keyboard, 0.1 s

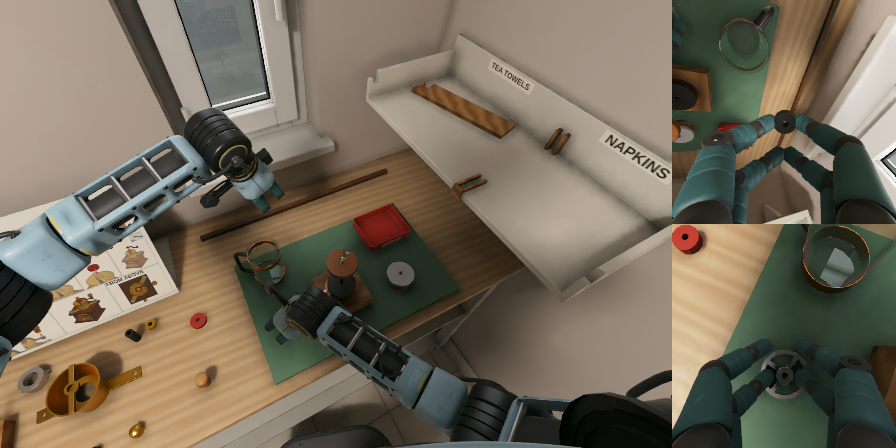R -115 724 266, -33 90 28, 64 0 77, 22, tips 19 -19 131, 19 19 131, -19 19 131, -19 -19 131. L -145 482 442, 7 91 42, -65 -28 71, 15, tips 19 16 132, 19 -15 131, -19 -6 128, -19 6 128. Base. Camera 760, 0 80 60, 100 0 0

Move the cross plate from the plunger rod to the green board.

R> d3 r7 s1 L> x15
